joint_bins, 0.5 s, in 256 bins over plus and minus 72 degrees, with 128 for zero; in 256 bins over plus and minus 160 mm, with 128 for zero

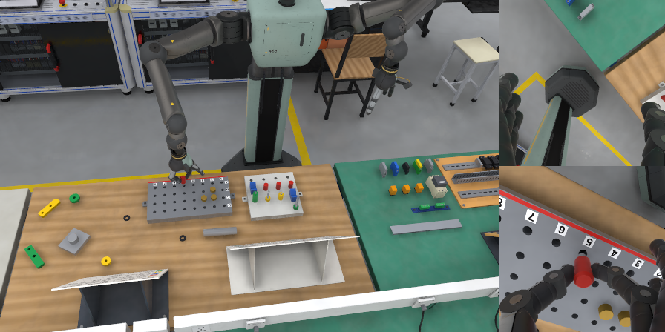R joints 99 62 -124 88 -64 5 -5, 506 -469 79, 0 0 -100, -50 87 0, 13, tips 0 -15 144, 23 77 145, 0 16 146, -23 83 143. L joints 153 58 -134 127 -83 30 -76, 404 328 354, 0 0 -100, 72 -69 0, 126, tips 0 76 145, 23 -74 147, 0 -74 147, -23 -74 147. Torso joints 785. Base. Camera 1535 -375 1379, -63 11 -77, 13 99 4

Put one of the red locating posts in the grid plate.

126 129 128 127 130 130 126 0 128 128 128 128 128 128 128 128 128 128 128 128 128 128 128 128 128 128 128 255 128 128 128 128 128 128 128 128 128 128 128 128 128 128 128 128
